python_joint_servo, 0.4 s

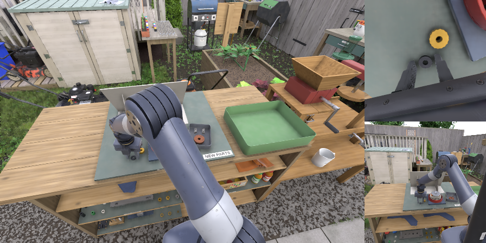R joints -32 51 75 0 54 47, 500 276 26, 0 1 -100, -27 -96 0, 37. Torso joints 531. Base. Camera 21 137 690, 70 -15 -70, -22 -98 0
arm.servo_j([-0.557, 0.881, 1.311, 0.006, 0.945, 0.824])
arm.gripper.move(0.037)
torso.move(0.531)
base.move(0.000, 0.000, 0.000)

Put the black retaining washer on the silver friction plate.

arm.servo_j([-0.557, 0.883, 1.308, 0.006, 0.948, 0.824])
arm.gripper.move(0.000)
